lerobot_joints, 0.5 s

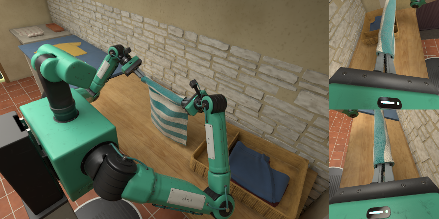R joints 53 37 -16 120 -84 87 -37, 517 -141 388, 22 83 -51, 92 0 40, 6. L joints 53 38 -15 120 -84 87 -37, 516 146 390, 23 -83 -51, -92 0 -40, 4. Torso joints 617. Base. Camera -73 -588 915, 57 55 -62, 72 -70 4
{"right_j1.pos": 52.6, "right_j2.pos": 37.5, "right_j3.pos": -16.0, "right_j4.pos": 120.3, "right_j5.pos": -84.2, "right_j6.pos": 86.6, "right_j7.pos": -37.1, "right_grip.pos": 5, "left_j1.pos": 52.6, "left_j2.pos": 37.7, "left_j3.pos": -15.3, "left_j4.pos": 120.4, "left_j5.pos": -84.0, "left_j6.pos": 87.0, "left_j7.pos": -36.8, "left_grip.pos": 4, "t1.pos": 616.7, "forward.pos": 0.0, "left.pos": 0.0, "turn_left.pos": 0.0}

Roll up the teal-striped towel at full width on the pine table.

{"right_j1.pos": 52.5, "right_j2.pos": 37.6, "right_j3.pos": -15.7, "right_j4.pos": 120.7, "right_j5.pos": -84.8, "right_j6.pos": 86.1, "right_j7.pos": -38.1, "right_grip.pos": 6, "left_j1.pos": 52.2, "left_j2.pos": 37.9, "left_j3.pos": -15.0, "left_j4.pos": 121.3, "left_j5.pos": -84.9, "left_j6.pos": 86.4, "left_j7.pos": -38.0, "left_grip.pos": 0, "t1.pos": 616.8, "forward.pos": -0.1, "left.pos": 0.1, "turn_left.pos": 0.0}
